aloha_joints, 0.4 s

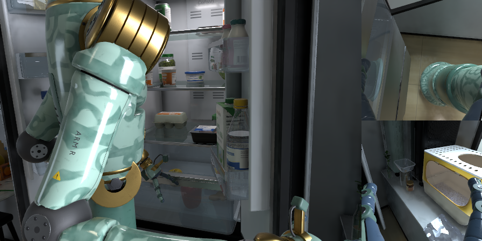R joints -30 0 41 113 105 -47 -5, 261 -319 287, 99 15 -7, 16 -98 12, 83, tips 0 -50 96, 0 49 97. L joints -41 2 12 123 46 -59 25, 190 148 168, 50 -44 -74, -68 -73 -2, 83, tips 0 60 90, 0 -53 94. Torso joints 740. Camera -85 -578 535, 39 90 -20, 91 -41 -4
[-0.716, 0.034, 0.209, 2.155, 0.805, -1.033, 0.443, 1.00, 0.000, 0.060, 0.090, 0.000, -0.053, 0.094, -0.531, -0.003, 0.723, 1.967, 1.832, -0.813, -0.081, 1.00, 0.000, -0.050, 0.096, 0.000, 0.049, 0.097, 0.740]

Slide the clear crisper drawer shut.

[-0.512, 0.156, 0.287, 2.024, 0.855, -1.125, 0.515, 1.00, 0.000, 0.060, 0.090, 0.000, -0.064, 0.088, -0.531, -0.003, 0.722, 1.967, 1.832, -0.812, -0.081, 1.00, 0.000, -0.049, 0.096, 0.000, 0.049, 0.097, 0.740]
